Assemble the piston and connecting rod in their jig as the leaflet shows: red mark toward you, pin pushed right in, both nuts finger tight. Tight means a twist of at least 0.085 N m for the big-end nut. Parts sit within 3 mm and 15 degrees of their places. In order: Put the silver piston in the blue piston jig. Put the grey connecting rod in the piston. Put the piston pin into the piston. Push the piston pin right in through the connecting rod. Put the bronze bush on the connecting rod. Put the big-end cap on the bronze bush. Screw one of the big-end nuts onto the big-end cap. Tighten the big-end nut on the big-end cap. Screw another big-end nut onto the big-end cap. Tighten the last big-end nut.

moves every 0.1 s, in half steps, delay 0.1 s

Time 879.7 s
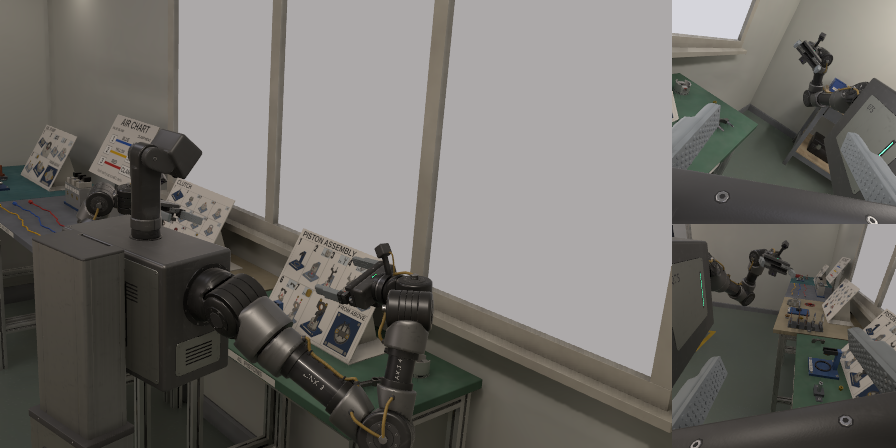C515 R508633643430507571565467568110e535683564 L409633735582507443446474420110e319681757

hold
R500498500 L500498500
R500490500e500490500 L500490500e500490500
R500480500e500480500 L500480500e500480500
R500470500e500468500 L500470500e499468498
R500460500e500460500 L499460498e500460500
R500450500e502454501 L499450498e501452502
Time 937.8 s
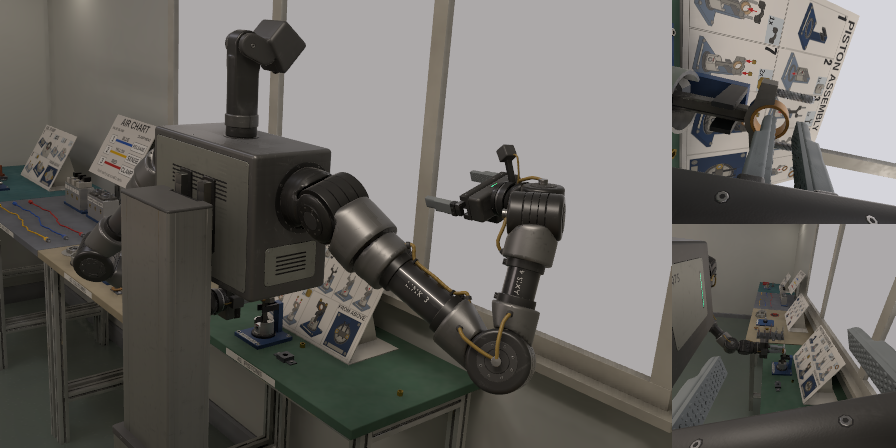C515 R559573604443507582576467556110e572623523 L456690762575504566503400502016e360647696

L468508526479488527500
L468512545476488530540
L464514561476490530540
L462514566476490532540
L460514569478490532540
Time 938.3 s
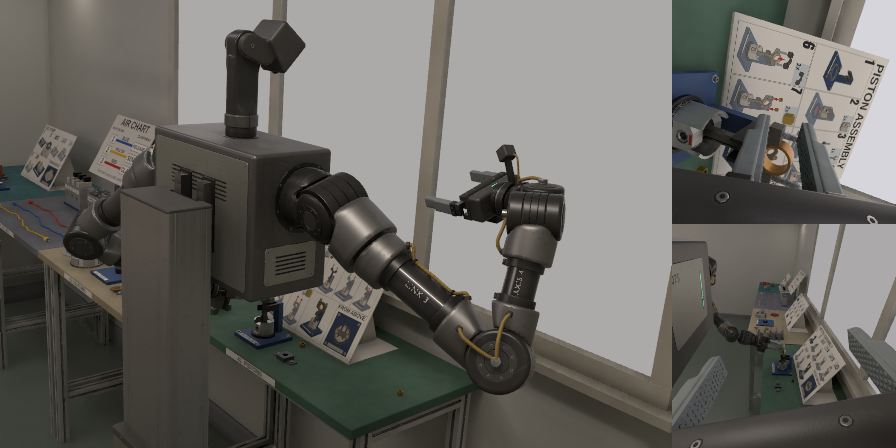C515 R559573604443507582576467556110e572623523 L447693773564535569526406523041e353634708

L462514568478492532540
L465516565477492534535
L467518562477492534500
L471518555479492534500
L471518550479492534500
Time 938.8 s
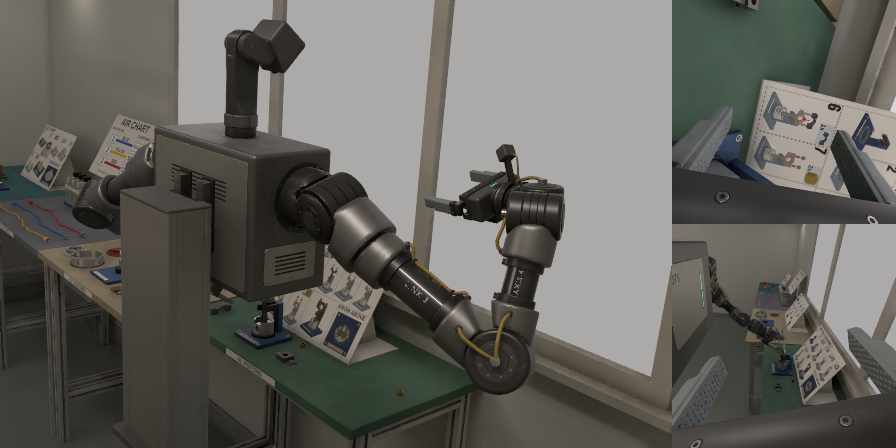C515 R559573604443507582576467556110e572623522 L438698789545563563548423542090e355620725

L474520544479492536500
L476522539479492536500
L481524533478492536500
L482524529477492534500
L484526524479492534500
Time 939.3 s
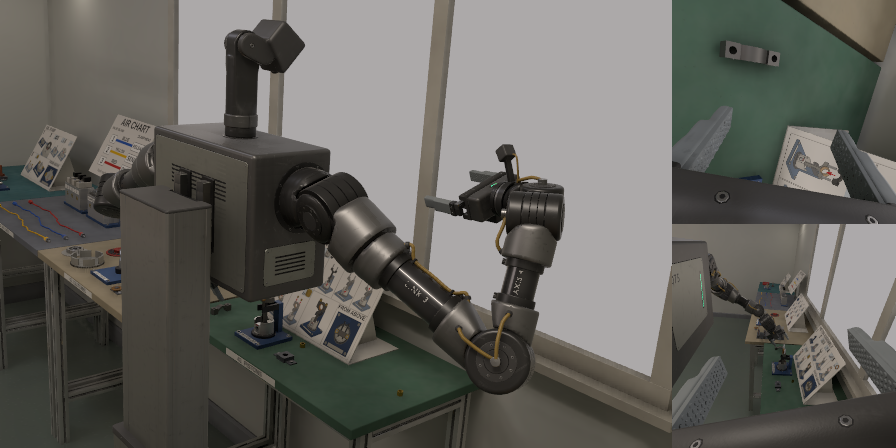C515 R559573604443507582576467556110e572623522 L432703799518583552564450558090e366620735

L485526519479492534500
L486528517478492536500
L486526517479492536500
L488528516479492534500
L486528517479492534500
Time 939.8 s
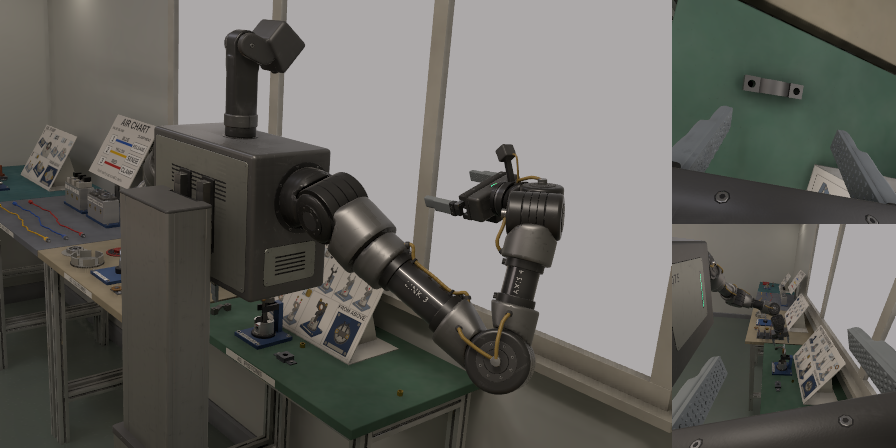C515 R559573604443507582576467556110e572623522 L428710804489593536569481569090e387628742

L486524517482492529500
L490520514486494523500
L494512508491496513500
hold
L498500499501500502500
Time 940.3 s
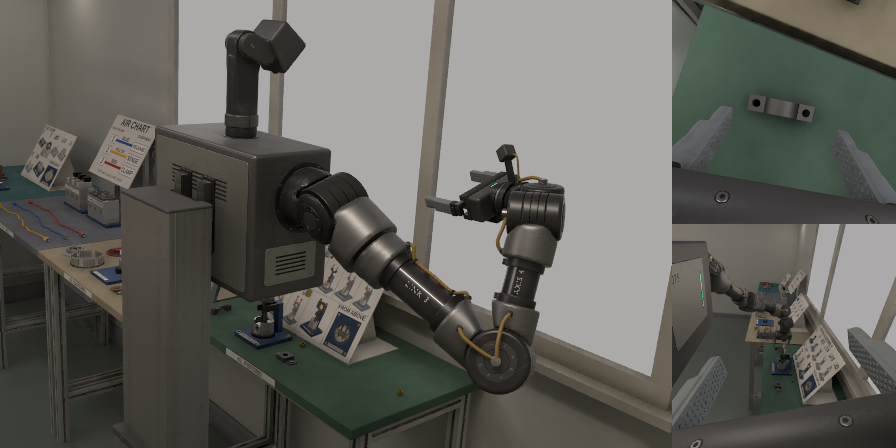C515 R559573604443507582576467556110e572623522 L426714807473593525568500574090e403629747

hold
hold
L493522504
L484542509500498500500
L484546509
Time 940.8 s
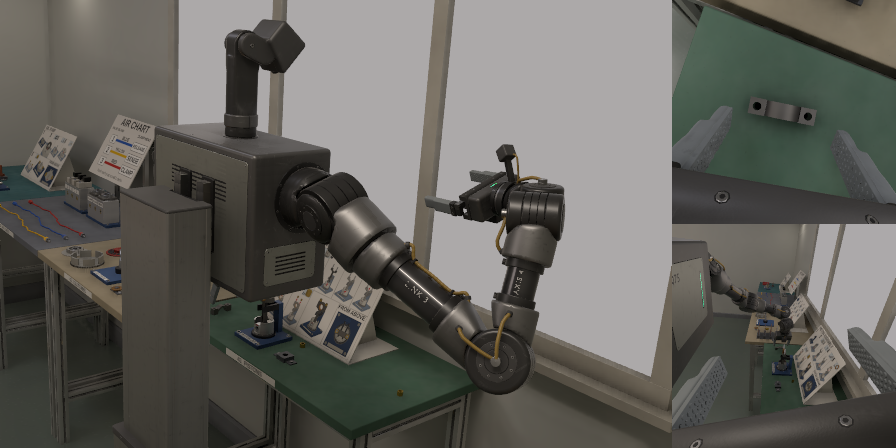C515 R559573604443507582576467556110e572623522 L424718808472593525568500574090e404630746

L488534510
L490528509
L492526509
hold
L498506501
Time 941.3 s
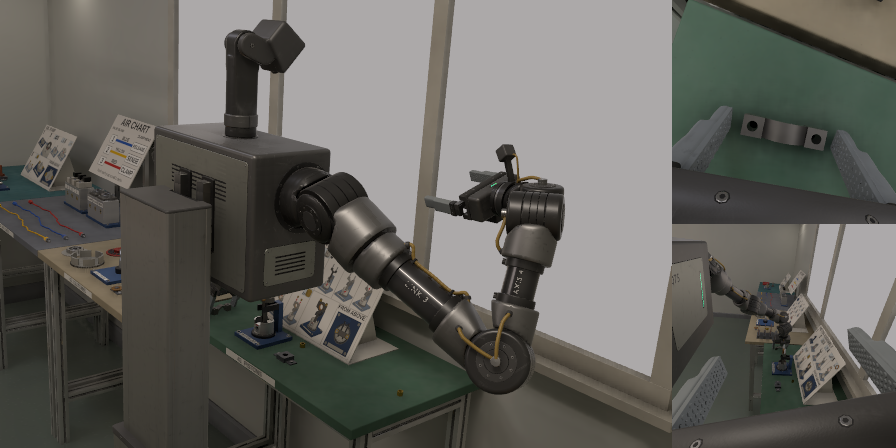C515 R559573604443507582576467556110e572623522 L422725810472593525567500574090e408632746

hold
L498500501502500499460
L500500500500500500460
L500502500500500500460
L502502499500500500460
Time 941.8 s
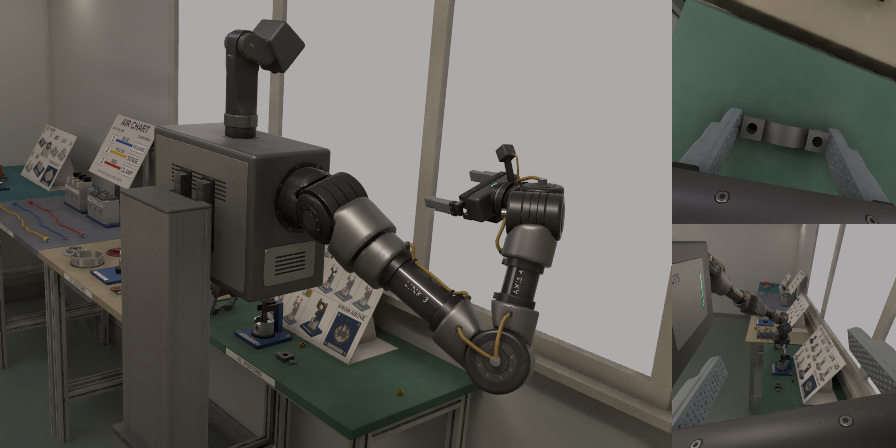C515 R559573604443507582576467556110e572623522 L422725810472593525567500574070e408632746

L500502500500500500490
L500502500500500500490
L500502500500500500490
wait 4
L500476500
L500456500498508501500
L499462502487542512500
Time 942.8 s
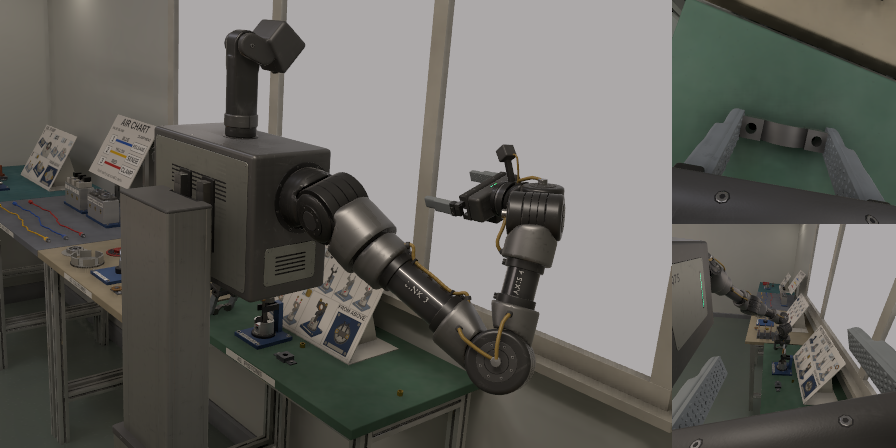C515 R559573604443507582576467556110e572623522 L422723810472593526568500574070e405630746

L499482498476582524500
L502496499469604528500
L500496500471602528500
L503488495482576516500
L507476483494550502500
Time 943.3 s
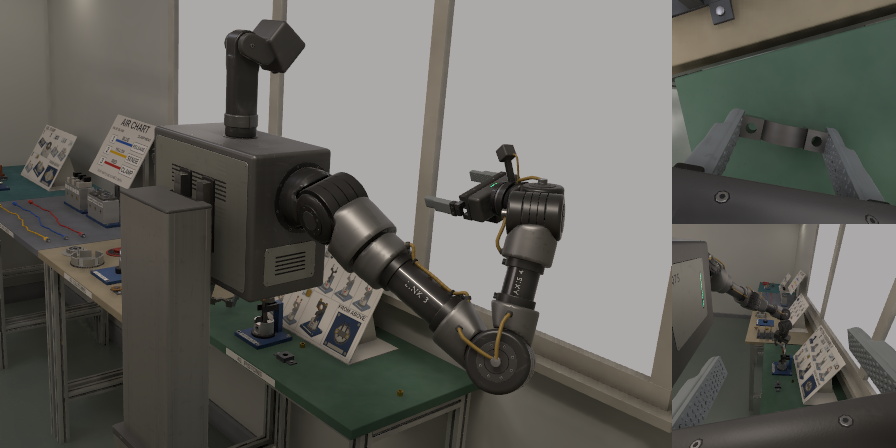C515 R559573604443507582576467556110e572623522 L422719810473593526596526508070e404625749

L508462466500536492500
L513450448501534489500
L521442433499534490500
L527440423499536490500
L532438419499536490500
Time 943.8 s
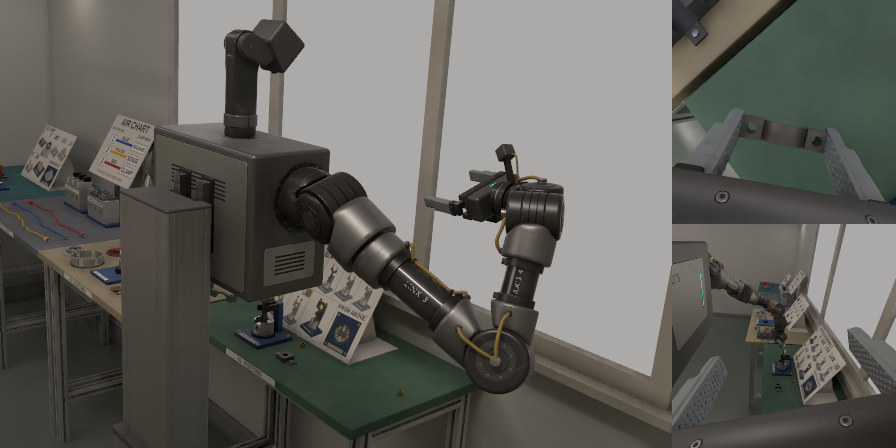C515 R559573604443507582576467556110e572623522 L426708798488594533595520476070e383616748

L535440416499536490500
L540444417497534489500
L544446418497534489500
L550450422497534489500
L556452424498536486500
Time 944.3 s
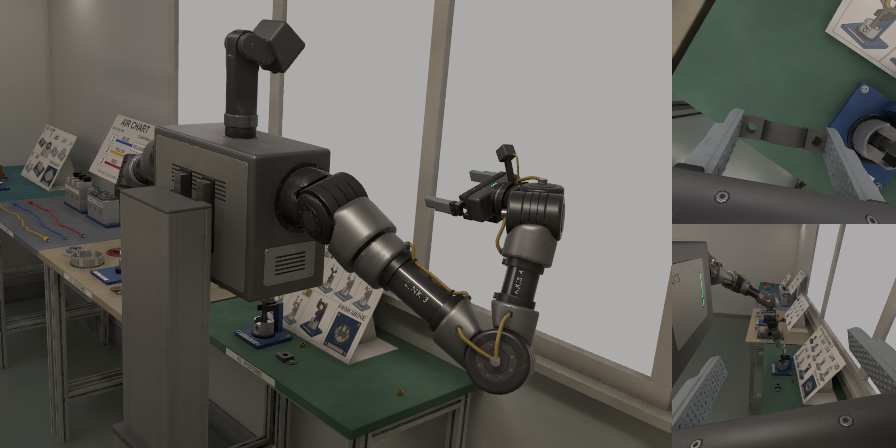C515 R559573604443507582576467556110e572623522 L436694777507594533584512447070e373605747

L563454431497534484500
L568456435495532485500
L563458447496528487500
L555464460497522489500
L533478479
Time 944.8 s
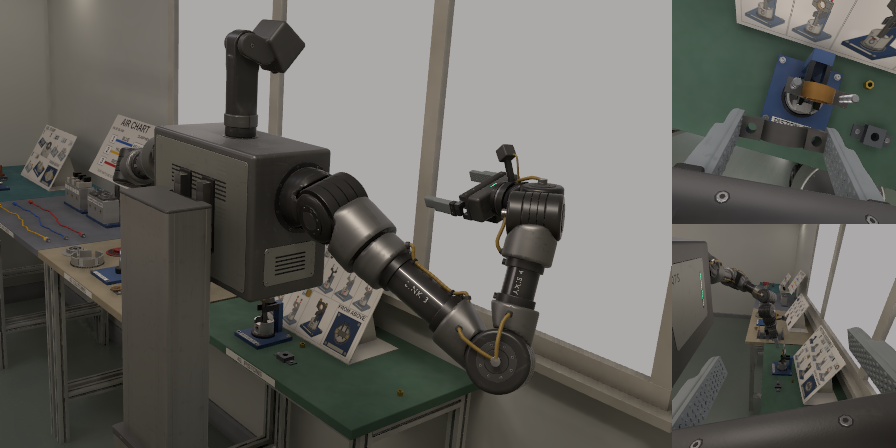C515 R559573604443507582576467556110e572623522 L451683761526593526567502426070e373603748

hold
hold
hold
L519500515
L538502528499498498500
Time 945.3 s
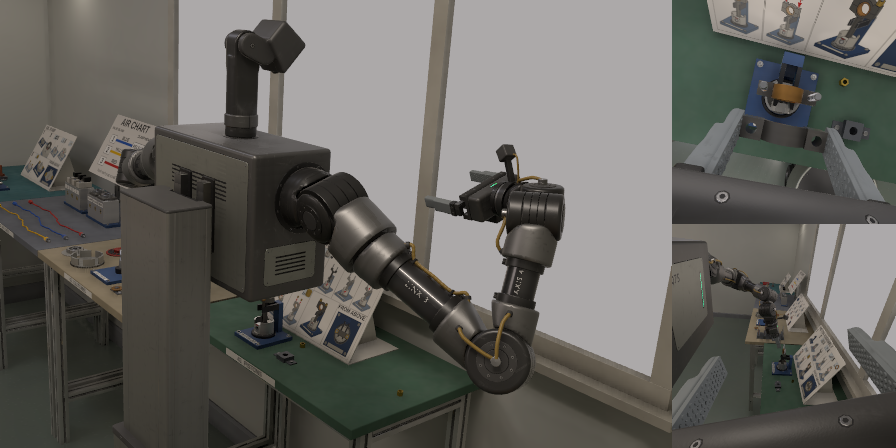C515 R559573604443507582576467556110e572623523 L454681760528593524565500424070e375605748

L540502530
L530504522
L517504514
L506502506502498499500
L500504500
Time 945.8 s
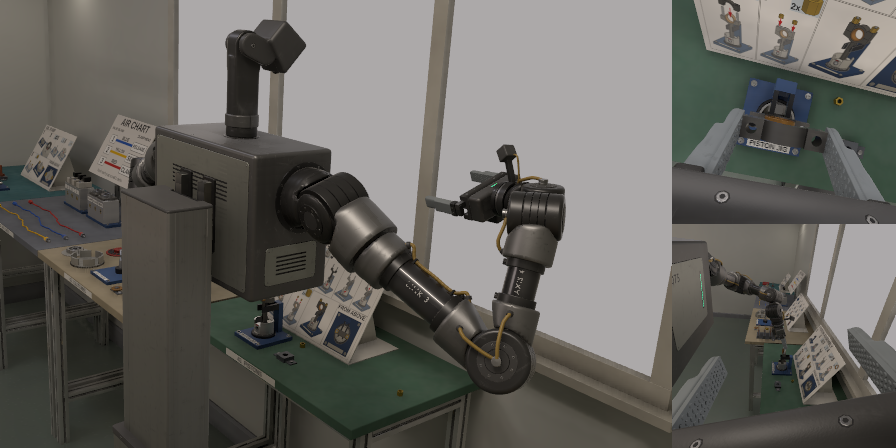C515 R559573604443507582576467556110e572623522 L462682766529593524565499424070e381609749

L499508498
L500510500
L500512500
hold
hold
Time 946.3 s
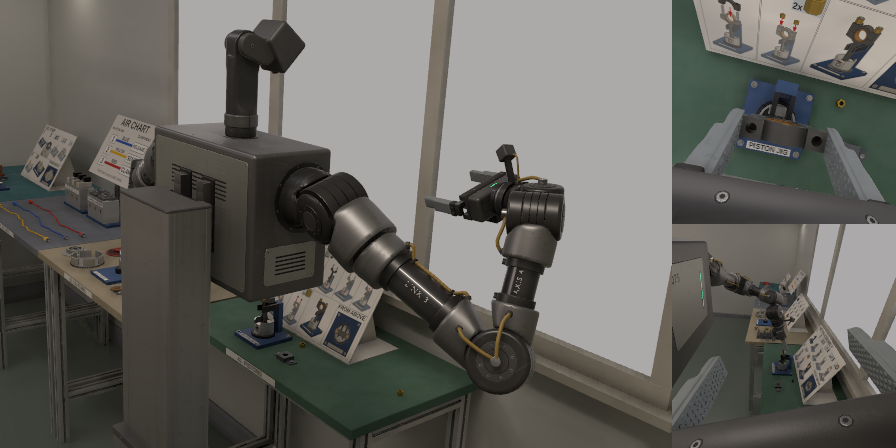C515 R559573604443507582576467556110e572623522 L462685766529593525566500425070e380611749

hold
L500518500
L500538500
L500540500
L500524500500500500516
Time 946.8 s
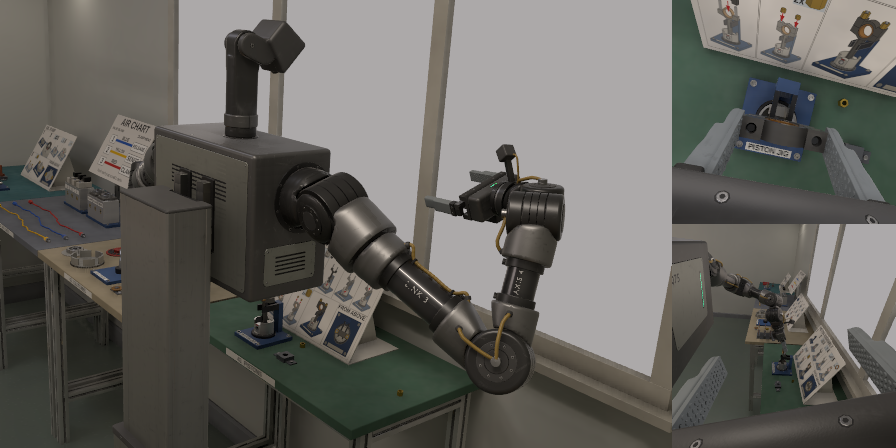C515 R559573604443507582576467556110e572623522 L461689766529593525566500425070e381613748

L500512500
L500506500
hold
hold
hold
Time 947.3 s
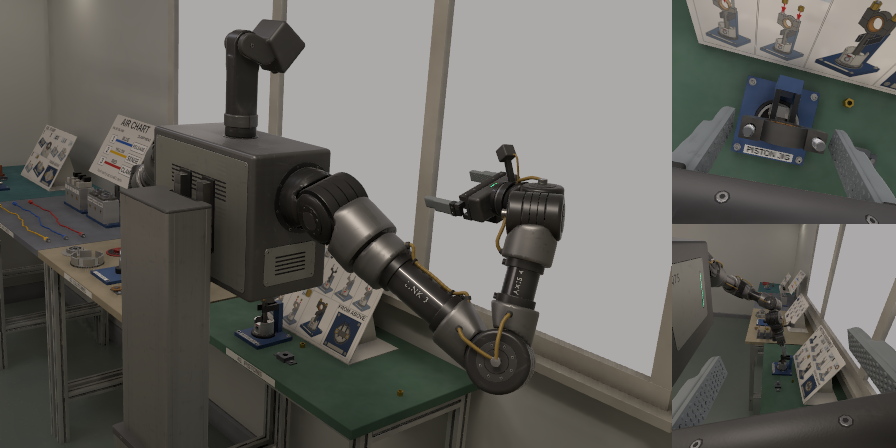C515 R559573604443507582576467556110e572623522 L462692766529593525566500425086e381614747

hold
hold
L491480492
L483460484
L475442480500496500500
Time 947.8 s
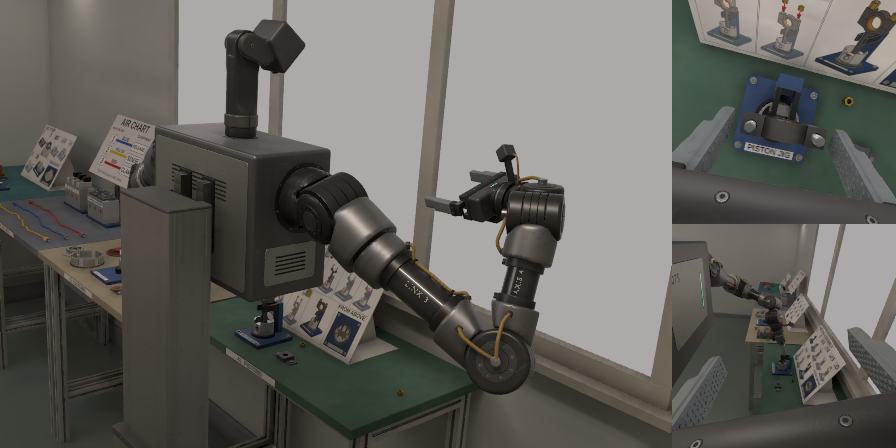C515 R559573604443507582576467556110e572623522 L460688764529592525566500425086e379611748

L474440477496492499500
L476448476491480499500
L480460477489470497460
L485472479489468497460
L490482482491474497460
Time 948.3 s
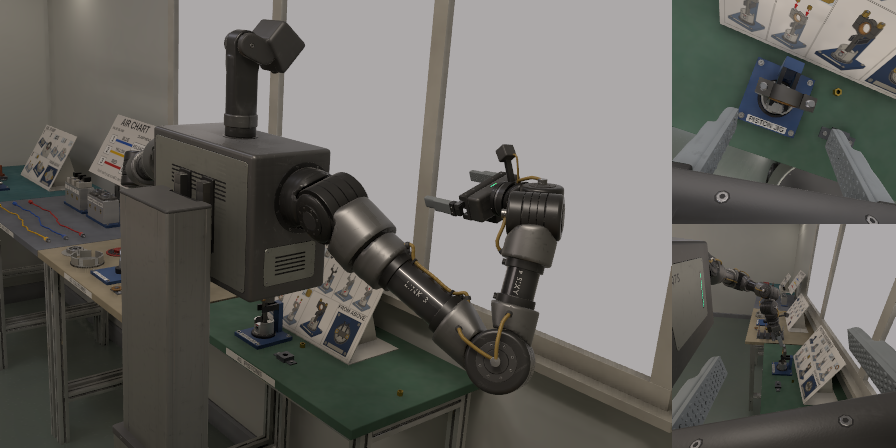C515 R559573604443507582576467556110e572623522 L454676759526593524578494438066e376604749

L495490489495486497464
L497496497498494501500
hold
hold
hold
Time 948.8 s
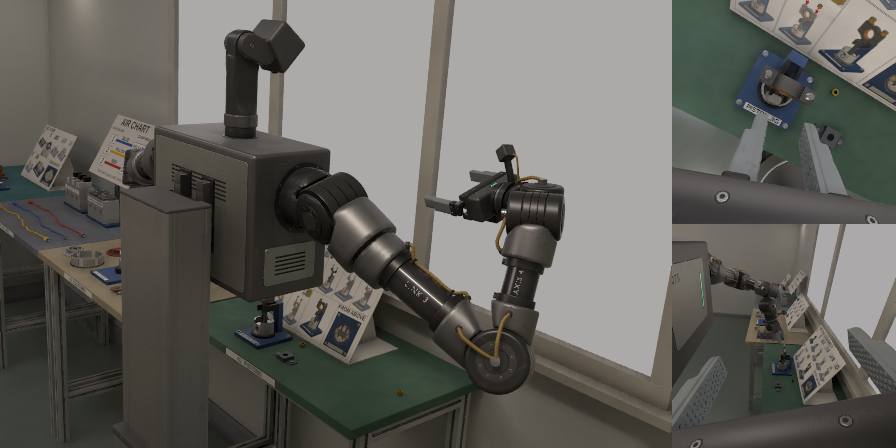C515 R559573604443507582576467556110e572623522 L454675757525594524583492444030e377604750

hold
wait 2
L501502498498498499500
L507510496495492497500e505500503
L512520492489484497500e514504506
L517528488484474496500e521514506
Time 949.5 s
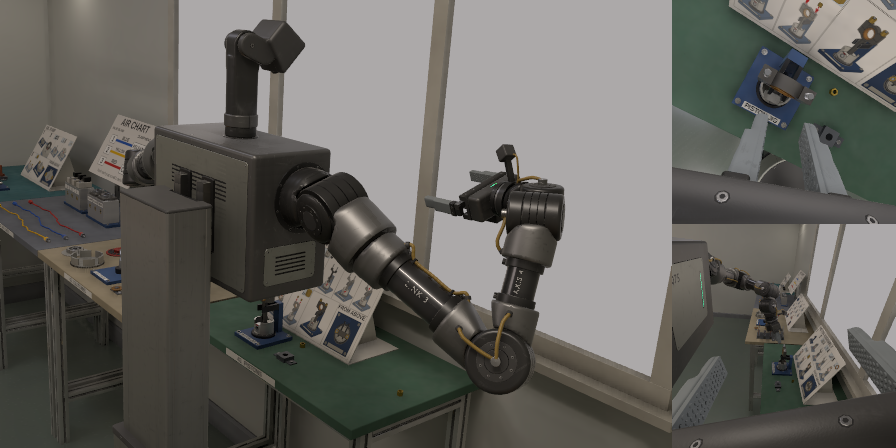C515 R559573604443507582576467556110e572623522 L455676757525594522584490447030e378604750

L524538482477462494500e529522506
L529546479474454496500e536524508
L534552475470446497500e547528509
L540554473468440499500e551530510
L543560470467434502500e562528510
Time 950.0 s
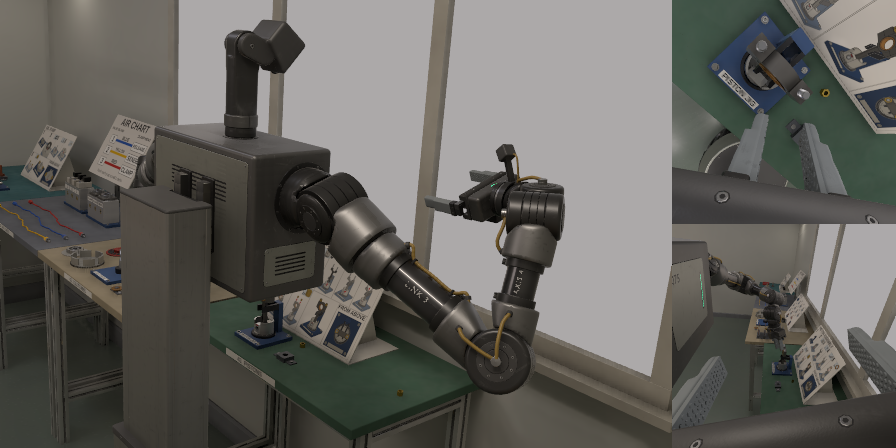C515 R559573604443507582576467556110e572623522 L462687752523597510597479486030e388611752

L545560470468432504500e568524511
L546560471469428507500e574520511
L547558475472426511500e578518510
L546554480477424513500e582512509
L544550487481424514500e583506506
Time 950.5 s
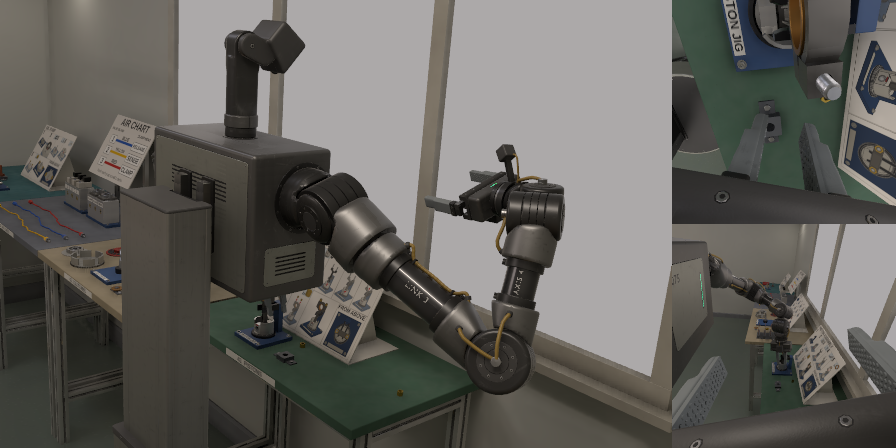C515 R559573604443507582576467556110e572623522 L473703745516599495586489550030e407616755

L540544494486426517500e583500504
L537540504493428517500e582496502
L535532510496434516500e576492502
L531524518500438513500e571488501
L528518523503444511500e565484499
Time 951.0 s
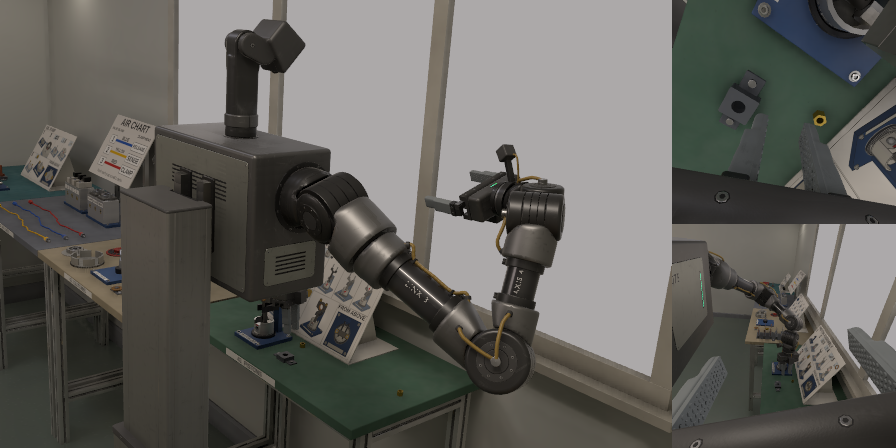C515 R559573604443507582576467556110e572623523 L483713745506600493540504592030e427615756

L525512526505450509500e558484497
L523508527506458506500e549486498
L518504524506466506500e539488497
L512502519506474505500e529490498
L508500512505484503500e518492499
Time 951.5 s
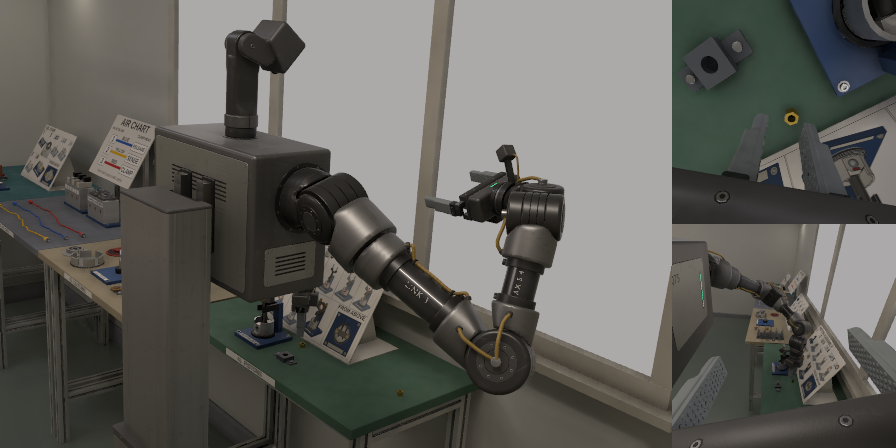C515 R559573604443507582576467556110e572623522 L489716752500600499502501600030e439611755

L504500505e508496500
L501500502500498500500e502498499
hold
hold
hold
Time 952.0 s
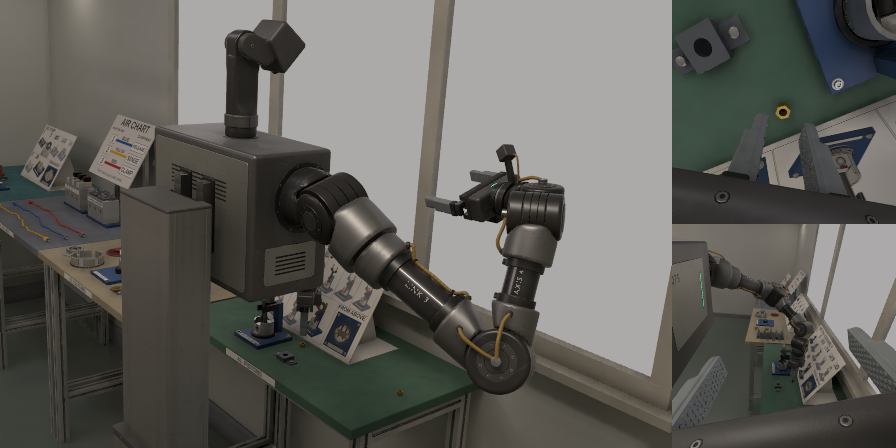C515 R559573604443507582576467556110e572623522 L490716753500600500497500600030e440611755

L499524498500506500500
L499548498502508499500
L498552499500506500500
L500536500
L500520500
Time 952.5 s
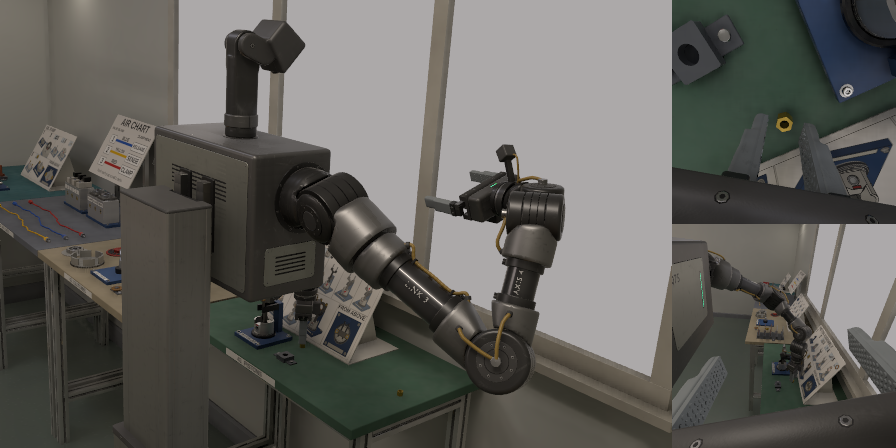C515 R559573604443507582576467556110e572623522 L489724752500600500501500600030e442616752

L499512498
hold
hold
hold
L501500502502500499470
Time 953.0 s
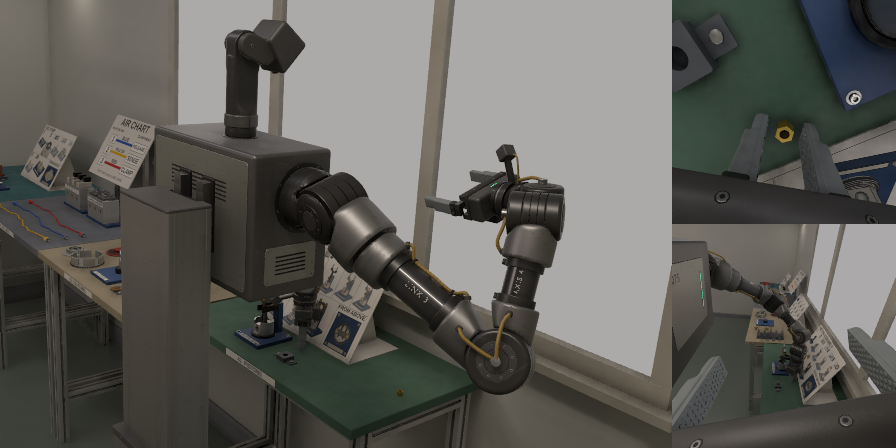C515 R559573604443507582576467556110e572623522 L489726752500600500501500600030e443617751

hold
hold
hold
hold
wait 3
L500470500
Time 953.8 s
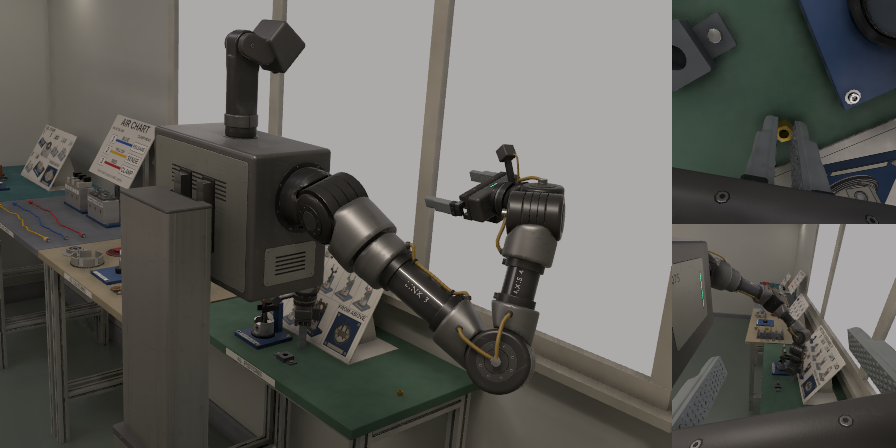C515 R559573604443507582576467556110e572623522 L489726753500600501501499600013e442617751

L498440501500494500500
L492412509499482498500
L482402516499468498500e455442532
L473396527499462496500e447436533
L466402533499460498500
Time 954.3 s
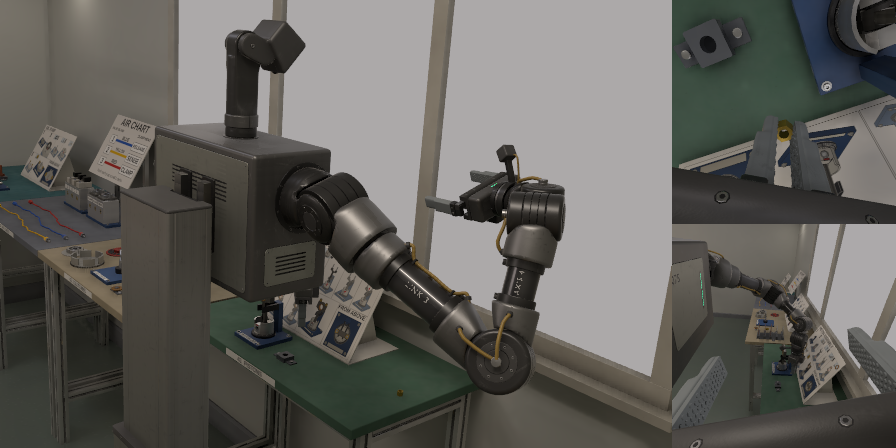C515 R559573604443507582576467556110e572623523 L487708755502600501486499599013e436608757

L461410537499458498500
L457420538500458500500
L455430537498458501500
L452438535498458501500
L449452530498460501500
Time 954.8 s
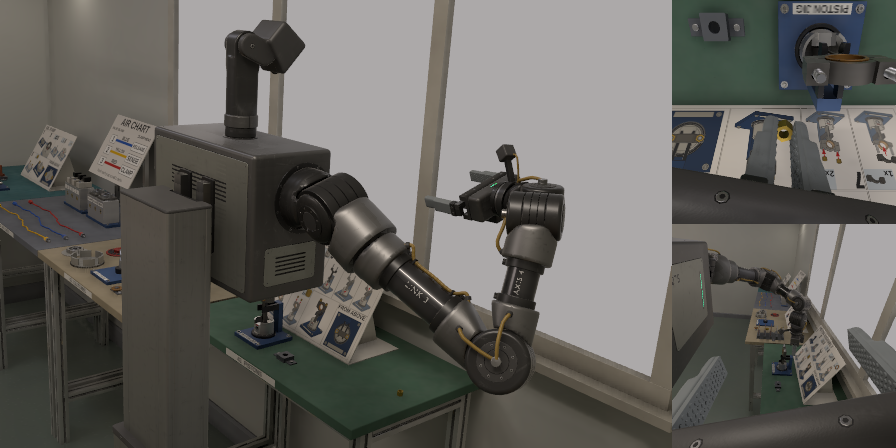C515 R559573604443507582576467556110e572623523 L476686765502600502448500586013e418594762

L445462525498460501500
L439472521499460502500e448468501
L436478517499462502500e452466500
L436488511497466503500
L445496506499472502500
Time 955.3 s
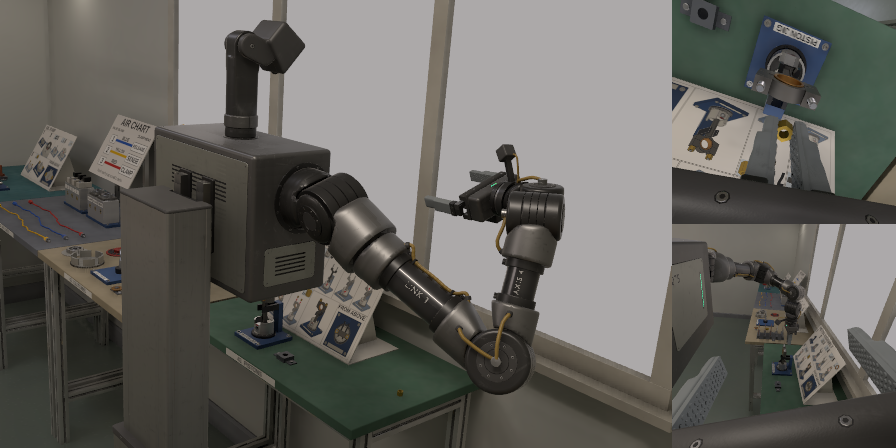C515 R559573604443507582576467556110e572623522 L460679770501600501423500563013e404587762

L468500504
L488500502500494500500
hold
hold
hold
